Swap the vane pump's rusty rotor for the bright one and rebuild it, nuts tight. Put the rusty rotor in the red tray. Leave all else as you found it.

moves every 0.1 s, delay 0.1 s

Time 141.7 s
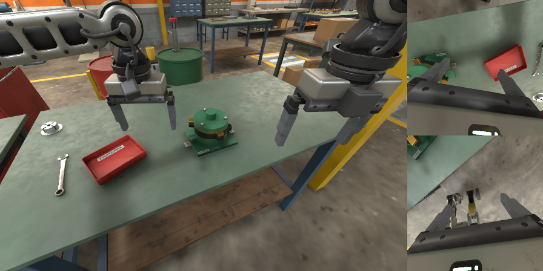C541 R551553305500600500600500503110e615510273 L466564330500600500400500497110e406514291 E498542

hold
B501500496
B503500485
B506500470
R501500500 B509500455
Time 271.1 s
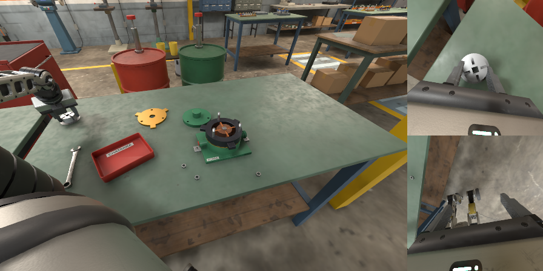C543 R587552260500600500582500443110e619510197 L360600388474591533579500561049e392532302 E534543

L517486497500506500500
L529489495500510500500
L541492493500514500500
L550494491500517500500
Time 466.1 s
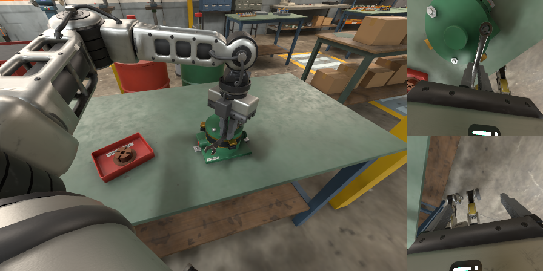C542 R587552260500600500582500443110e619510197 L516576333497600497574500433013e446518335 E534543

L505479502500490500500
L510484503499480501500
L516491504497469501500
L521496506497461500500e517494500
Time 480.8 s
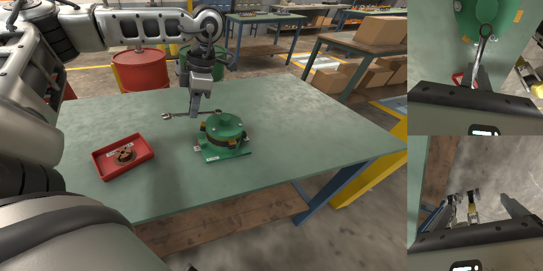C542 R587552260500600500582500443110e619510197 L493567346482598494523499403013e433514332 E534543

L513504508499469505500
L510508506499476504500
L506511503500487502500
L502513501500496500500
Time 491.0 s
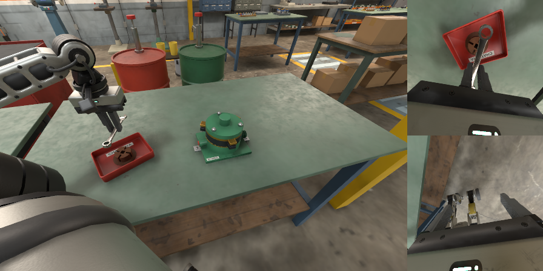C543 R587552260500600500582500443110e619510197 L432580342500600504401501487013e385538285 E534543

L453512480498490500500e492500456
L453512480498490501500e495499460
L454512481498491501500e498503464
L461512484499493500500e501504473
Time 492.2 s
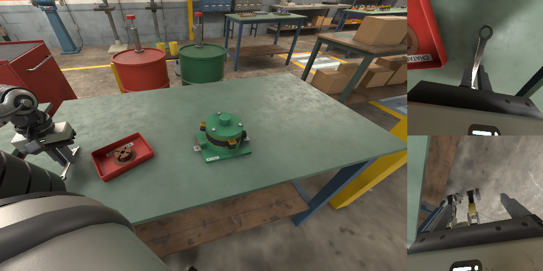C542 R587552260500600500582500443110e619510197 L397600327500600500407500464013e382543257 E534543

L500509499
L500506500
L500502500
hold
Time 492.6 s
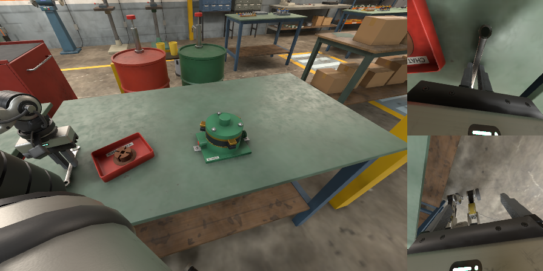C542 R587552260500600500582500443110e619510197 L397603327500600500407500464013e382543257 E534543

hold
L500500500500500500521
hold
hold
hold
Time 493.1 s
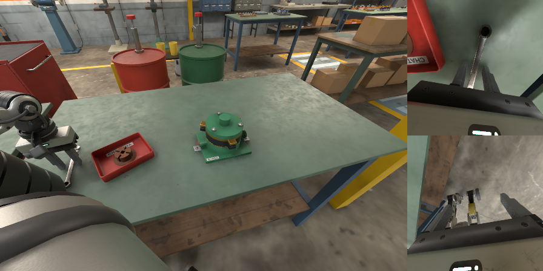C542 R587552260500600500582500443110e619510197 L397603327500600500407500464034e382543257 E534543

L500496500
L500489500e500500499
L500477499e500499498
L498466497e499493497
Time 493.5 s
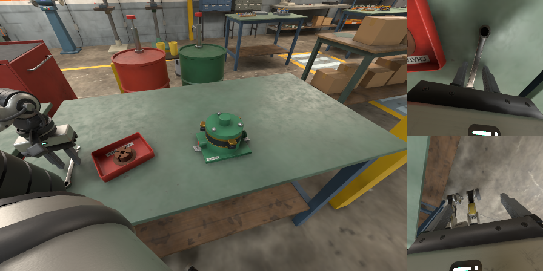C542 R587552260500600500582500443110e619510197 L397601327500600500407500464034e382543257 E534543

L494459492e498483492
L489457484e499475485
L487458479499500500540e500474479
L486461479499500500540
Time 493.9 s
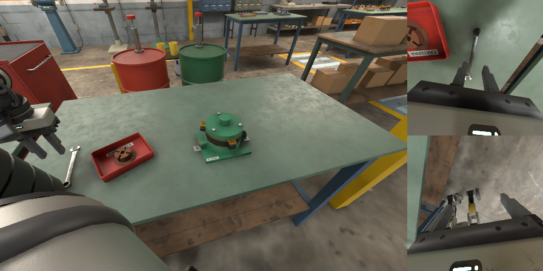C543 R587552260500600500582500443110e619510197 L394584323500600500407500464034e382537253 E534543

L488467482500500500540
L491477487500500500540
L495487492500500500535
hold
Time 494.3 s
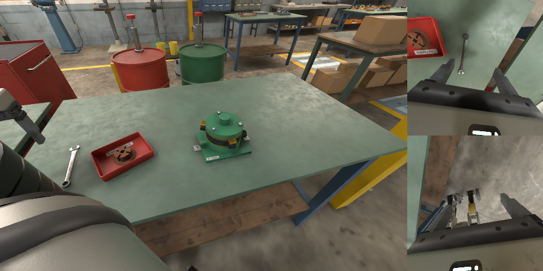C542 R587552260500600500582500443110e619509197 L389569316500600500407500464104e383530246 E534543

hold
hold
hold
hold
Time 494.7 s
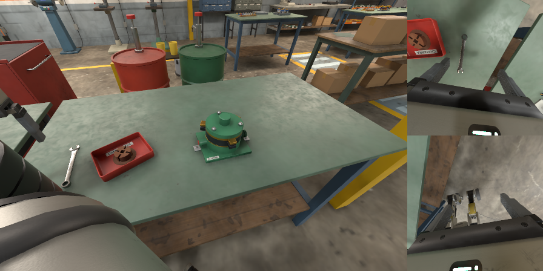C542 R587552260500600500582500443110e619509197 L389567315500600500407500464110e383530245 E534543

hold
hold
hold
hold
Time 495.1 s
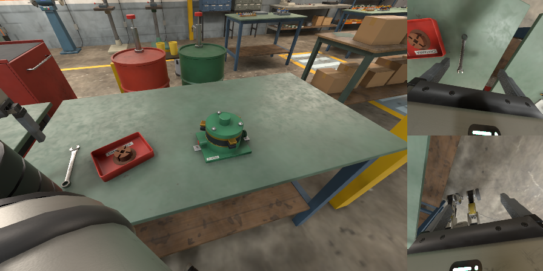C542 R587552260500600500582500443110e619509197 L389567315500600500407500464110e383530245 E534543

hold
hold
hold
hold
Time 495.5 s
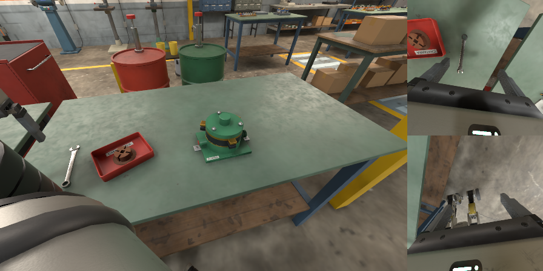C542 R587552260500600500582500443110e619509197 L389567315500600500407500464110e383530245 E534543

done
